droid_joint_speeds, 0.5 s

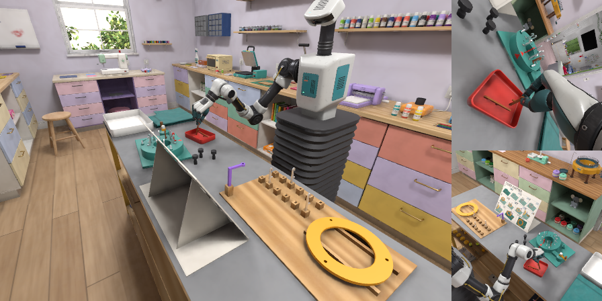R joints 21 26 120 17 -90 -10, 512 -356 92, 14 -31 -94, 97 24 7, 0, tips 15 40 125, 16 54 126, 7 44 67, -10 41 59, -22 41 54. Torso joints 270. Base. Camera 1018 658 504, -50 -73 -46, -83 56 1

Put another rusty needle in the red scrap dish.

[-0.10, -0.33, 0.01, -0.30, 0.05, -0.15, 1.00, 0.000, 0.000, 0.000, 0.000, 0.000, 0.000, 0.000, 0.000, 0.000, 0.000, 0.000, 0.000, 0.000, 0.000, 0.000, 0.000, 0.000, 0.000, 0.000]
